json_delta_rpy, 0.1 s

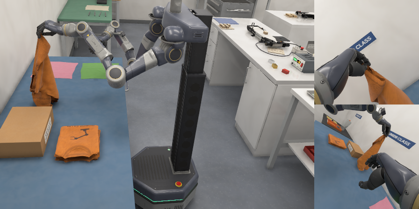R 455 -245 1034, 29 41 -87, 50 71 50, 62, tips 15 9 124, 21 85 126, 4 86 125, -12 86 122, -28 88 109. L 723 11 1225, 70 -19 -69, -66 18 -73, 0, tips 12 -59 116, 23 -59 126, 2 -57 126, -12 -52 122, -28 -54 109. Base. Camera 384 1517 1727, -16 -84 -52, -99 15 7

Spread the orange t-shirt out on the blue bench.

{"left": {"position": {"x": -14.4, "y": 0.9, "z": -11.5}, "rotation": {"roll": 0.5, "pitch": 1.4, "yaw": 0.1}}}
